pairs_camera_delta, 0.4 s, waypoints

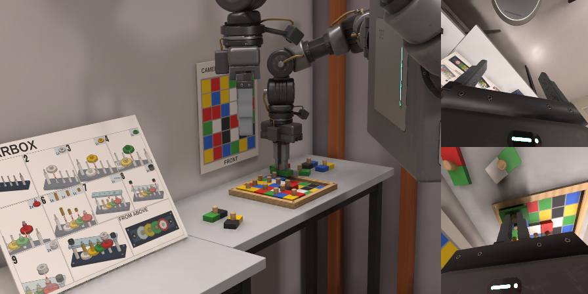R 172 49 1868, 3 97 24, 76 13 -63, 12. L 39 -44 1075, 3 97 23, 0 23 -97, 110. Base. Camera 539, -3 -97 -23

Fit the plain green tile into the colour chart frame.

R: position x=-2 y=+12 z=+4 grip=-12 | L: position x=+0 y=+0 z=+0 | base forward=+0 left=+0 turn_left=+0.0
